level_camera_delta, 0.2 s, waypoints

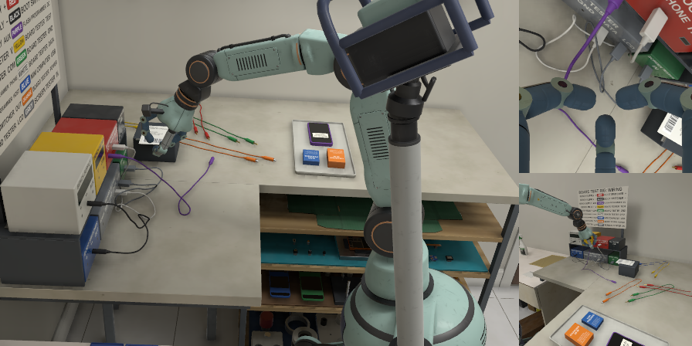R -213 666 1236, -50 86 11, -11 -19 98, 20, tips 0 -18 133, 16 9 133, -16 9 133. Base. Camera 1683, 3 51 86, 100 -6 0

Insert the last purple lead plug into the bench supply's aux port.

R527519543496533491499t500500500i500500499m500500500 B500500500
